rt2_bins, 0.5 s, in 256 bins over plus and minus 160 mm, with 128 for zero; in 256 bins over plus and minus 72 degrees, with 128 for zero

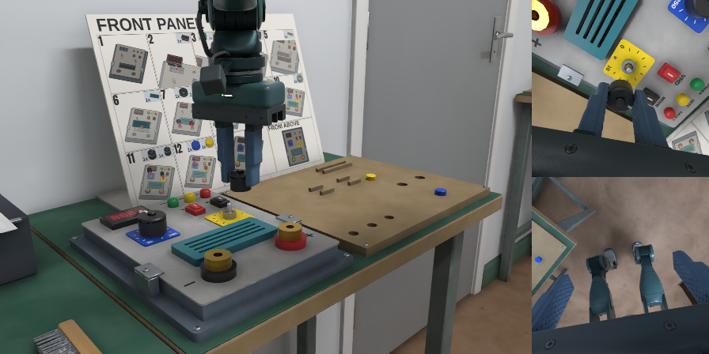R 412 -63 270, 0 0 -100, 0 -100 0, 110. L 291 524 75, 0 0 -100, 60 80 0, 26. Base. Camera -338 581 269, 94 -14 -30, -15 -99 -1

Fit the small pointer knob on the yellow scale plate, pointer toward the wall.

0 128 128 128 128 128 128 0 120 139 123 128 129 132 254 128 128 128
